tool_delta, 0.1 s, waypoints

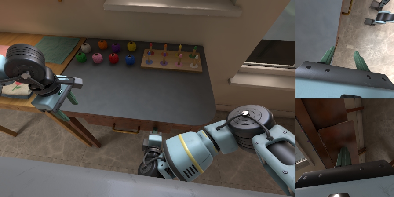R 34 568 228, 10 48 87, -7 88 -47, 0. L -282 409 241, 0 100 -1, -12 -1 -99, 60. Base. Head 7 54. Camera 1252, 0 81 58, 100 0 0

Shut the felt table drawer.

R501500505498500500500 L500500501500500500500 B500501500 E497500
